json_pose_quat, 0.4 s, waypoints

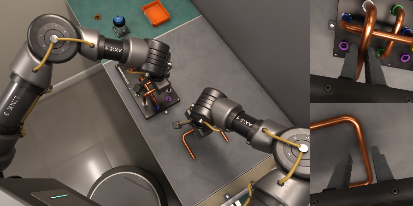R 506 -157 912, 0 0 -100, 59 81 0, 32. L 572 41 978, 0 0 -100, 56 83 0, 13. Base. Camera 271 -113 1745, 30 16 -94, 44 -90 -2
{"right": {"position": [0.506, -0.157, 0.912], "rotation": [0.001, -0.310, -0.951, 0.000], "gripper": 0.032}, "left": {"position": [0.572, 0.041, 0.978], "rotation": [0.000, -0.291, -0.957, -0.002], "gripper": 0.013}, "base": [0.000, 0.000, 0.000]}

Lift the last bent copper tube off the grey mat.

{"right": {"position": [0.503, -0.154, 0.867], "rotation": [0.001, -0.310, -0.951, -0.004], "gripper": 0.000}, "left": {"position": [0.573, 0.041, 0.972], "rotation": [0.000, -0.289, -0.957, -0.001], "gripper": 0.000}}
